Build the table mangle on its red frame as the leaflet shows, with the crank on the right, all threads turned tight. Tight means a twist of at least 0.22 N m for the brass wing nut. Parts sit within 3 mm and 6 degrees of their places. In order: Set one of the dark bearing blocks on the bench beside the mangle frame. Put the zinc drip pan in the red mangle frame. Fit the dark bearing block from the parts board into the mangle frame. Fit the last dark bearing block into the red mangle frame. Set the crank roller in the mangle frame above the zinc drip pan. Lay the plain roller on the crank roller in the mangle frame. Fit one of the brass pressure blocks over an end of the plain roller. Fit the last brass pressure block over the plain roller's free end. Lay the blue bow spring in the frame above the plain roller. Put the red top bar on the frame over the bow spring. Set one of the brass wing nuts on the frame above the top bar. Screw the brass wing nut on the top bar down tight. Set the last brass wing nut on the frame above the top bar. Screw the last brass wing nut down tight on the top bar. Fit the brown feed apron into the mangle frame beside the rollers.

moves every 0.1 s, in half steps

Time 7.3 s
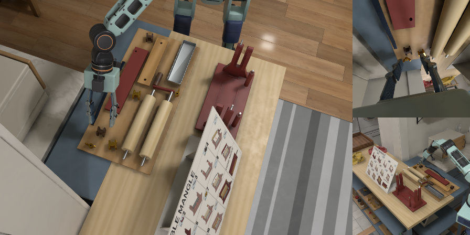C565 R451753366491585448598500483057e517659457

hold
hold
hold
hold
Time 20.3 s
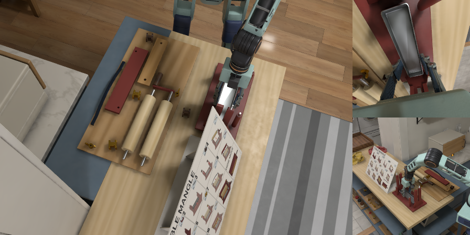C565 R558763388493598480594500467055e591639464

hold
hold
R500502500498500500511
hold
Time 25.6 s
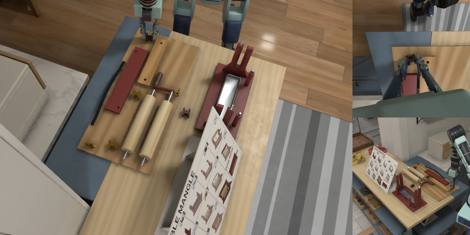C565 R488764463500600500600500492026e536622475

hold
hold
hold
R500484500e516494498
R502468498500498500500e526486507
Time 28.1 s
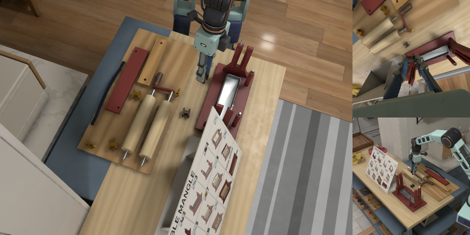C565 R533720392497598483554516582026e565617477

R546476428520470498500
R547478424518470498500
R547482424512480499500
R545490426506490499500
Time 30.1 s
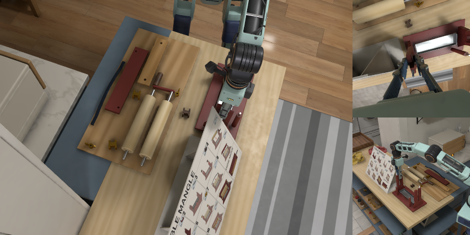C565 R550733365499600500533500594026e565649451

R498558500e504518491
R498556500
R498548500
R498538500
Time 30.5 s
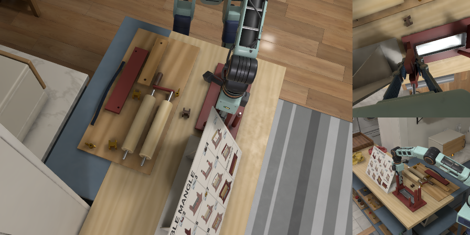C565 R550745365499600500533500594026e566653449

R498528500
R498518500
R498508500
hold
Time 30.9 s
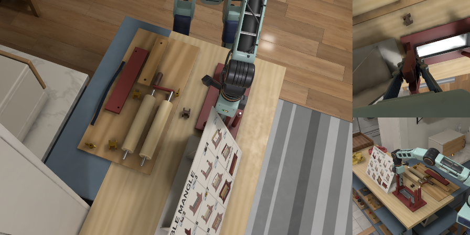C565 R550749365499600500533501594026e566655448

hold
R498502500500500500511
hold
hold
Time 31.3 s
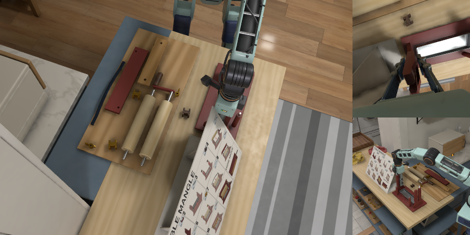C565 R549750365499600500534501594037e565655449

R502498500
hold
hold
R500484500
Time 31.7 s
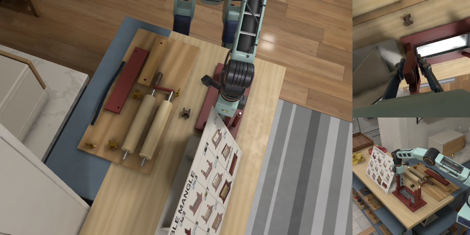C565 R549749365499600500533501594037e565655449

R500464500
R502436500
R502416500
R502400500
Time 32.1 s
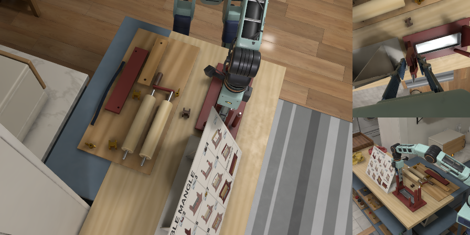C565 R550736365499600499533501594037e565650451

R498400502502502500500
R495414503502512500500
R489436507502522500500
R477470515500530500500
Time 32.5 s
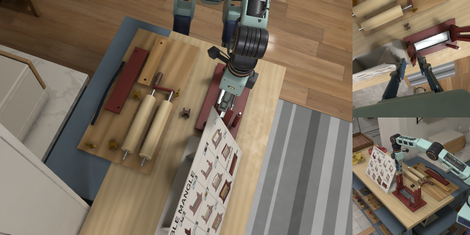C565 R548716366499600500544501590037e563645453

R464498522498534500500e506470517
R462518525496536499500e512468518
R464528522496538499503e508472517
R467532520496536499503
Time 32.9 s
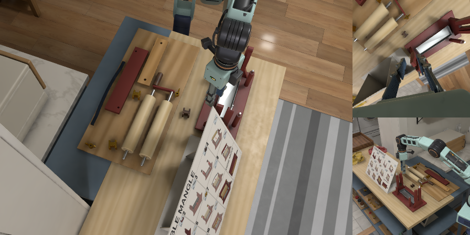C565 R541720371500600497565502576037e564638457

R469534519494536501500
R471538519496536501500
R471540517498536498500
R471542517500536498500
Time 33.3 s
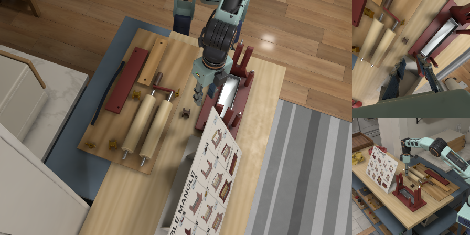C565 R534728375499600494583504555040e565636459

R475542516502536498500
R477542515504536499500
R477546515506536499500
R480546513506536499500
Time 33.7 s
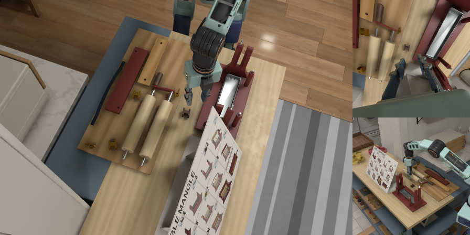C565 R528739379499600497596502527040e564639456

R482548512506536499500
R486548509503536497500
R486548509502536500503
R489546507502534500500
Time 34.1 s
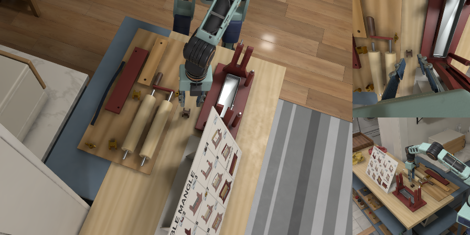C565 R525748381500600500600500502042e563645453

R493544506500530500500e508526488
R495534503500524500500
R500522502500516500500
R500510500
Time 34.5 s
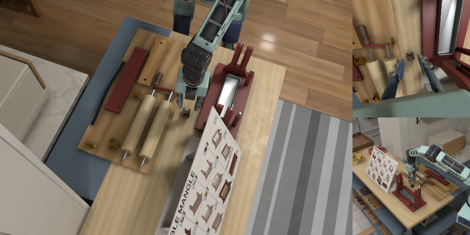C565 R524756381500600500599500484043e564649451

R500504500500502500500
hold
hold
R498514498500500500490
R493528497
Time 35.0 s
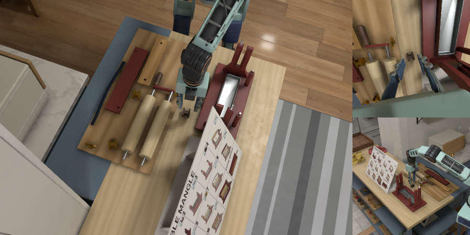C565 R524757381500600500599500483043e564650450

R493534497
R498532498
R500526500
R500516500
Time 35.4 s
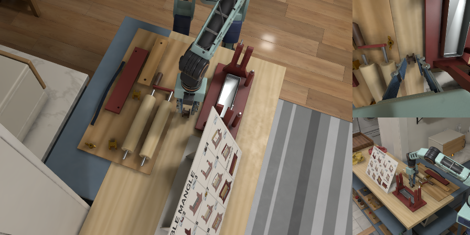C565 R523764381500600500599500483033e563654449

R500508500
R500504500
hold
R500500500500500500482
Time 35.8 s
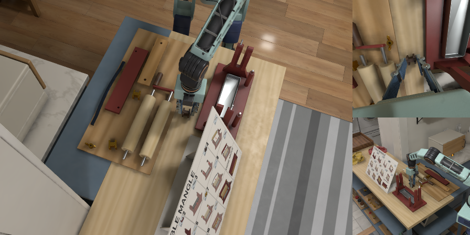C565 R523766381500600500599500483033e562655448

hold
hold
hold
hold
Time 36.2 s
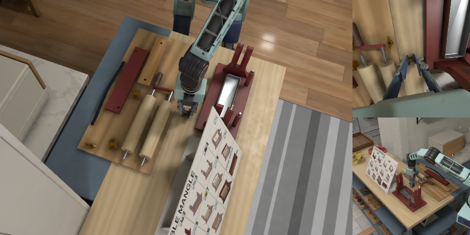C565 R523766381500600500599500483026e562655448

hold
hold
hold
R500486500
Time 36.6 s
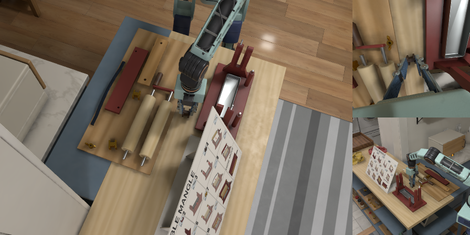C565 R523765381500600500599500483026e562655448

R500470500
R505452505500494500500
R512440510500484500500
R523436520498474500500
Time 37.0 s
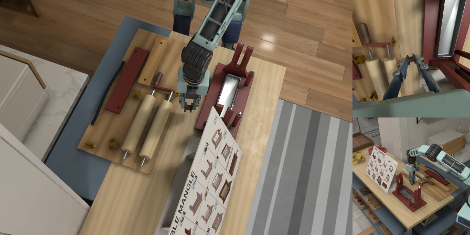C565 R525754382500600499600500491026e563648451

R531440528496468501500e529438537
R535444529493466504500
R535446529489466505500
R533450530487466505500
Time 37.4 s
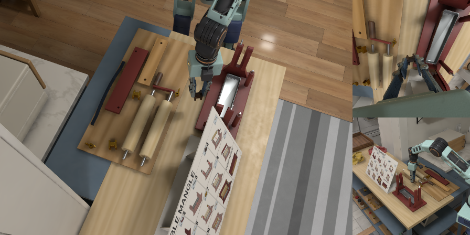C565 R531743388499600493599502514026e569633462

R533450530487468505500
R535452527485470507500
R535452529485470507500
R536452531487468507500
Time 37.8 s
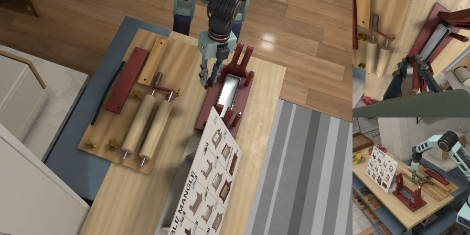C565 R540731395497598479591511539026e572618477

R538450533489466507500
R538452533495466507500
R540452534503466505500
R540454534511468506500
